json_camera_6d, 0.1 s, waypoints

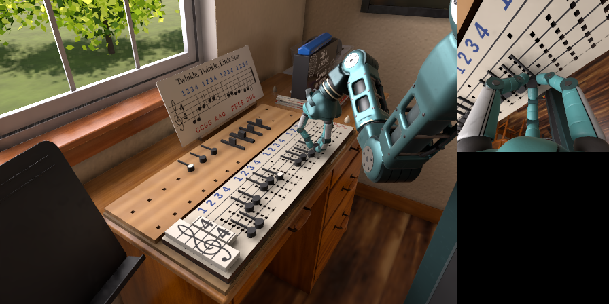R 252 -21 916, 1 85 53, 94 16 -29, 14, tips 0 -16 152, 13 8 151, -13 8 152. Base. Camera 528, -3 -85 -53
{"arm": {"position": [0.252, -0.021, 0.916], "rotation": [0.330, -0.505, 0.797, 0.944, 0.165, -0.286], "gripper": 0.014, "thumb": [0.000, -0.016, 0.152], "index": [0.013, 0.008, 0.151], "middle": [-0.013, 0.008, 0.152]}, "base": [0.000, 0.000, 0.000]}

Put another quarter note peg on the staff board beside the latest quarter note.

{"arm": {"position": [0.252, -0.016, 0.920], "rotation": [0.330, -0.506, 0.797, 0.944, 0.165, -0.286], "gripper": 0.000, "thumb": [0.000, -0.005, 0.147], "index": [0.000, 0.000, 0.143], "middle": [0.001, 0.001, 0.145]}, "base": [0.000, 0.000, 0.000]}
